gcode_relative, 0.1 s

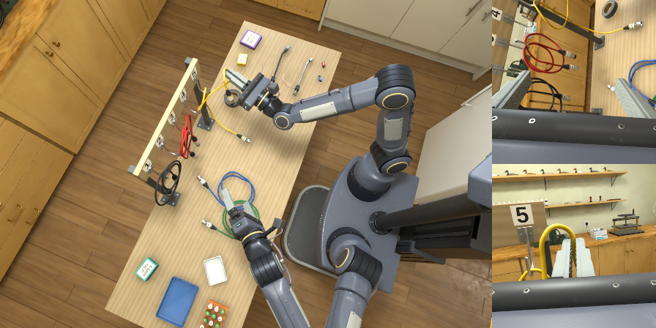R 653 -193 400, 95 -24 20, -24 -97 0, 5. L 487 158 335, 64 -66 -39, -53 -1 -85, 110. Base. Camera 403 282 1222, 11 -26 -96, -93 -37 -1

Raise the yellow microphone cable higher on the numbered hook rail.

T1 G91 G1 X0.0 Y0.0 Z0.0 A0.0 B0.0 C0.0 S1.4
